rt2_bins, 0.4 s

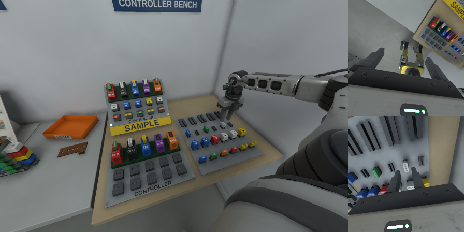R 356 -554 67, 0 0 -100, -31 -95 0, 30. L 365 174 472, 0 0 -100, 0 -100 0, 110. Base. Head -36 38. Camera 110 -50 473, 64 -46 -62, -58 -81 0

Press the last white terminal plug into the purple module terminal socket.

0 128 128 123 128 128 128 186 128 128 128 128 128 128 0 128 128 128 128 128
